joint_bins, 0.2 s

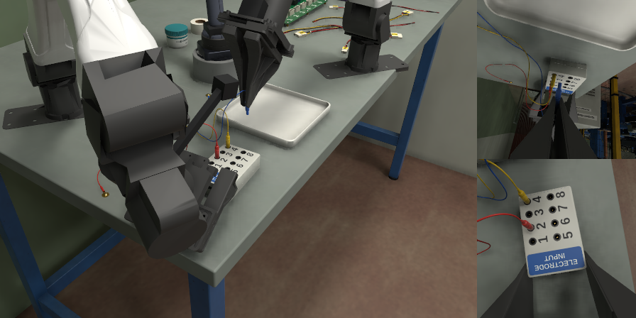R joints 13 38 90 69 61 56, 354 -116 870, -36 42 -84, 75 67 1, 60. L joints 61 0 121 17 97 9, 263 -34 934, 43 -51 -74, 75 66 -1, 5. Camera 792 -233 1245, -76 27 -60, 33 95 1

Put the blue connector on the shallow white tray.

128 128 128 128 128 128 168 136 130 115 167 128 138 0
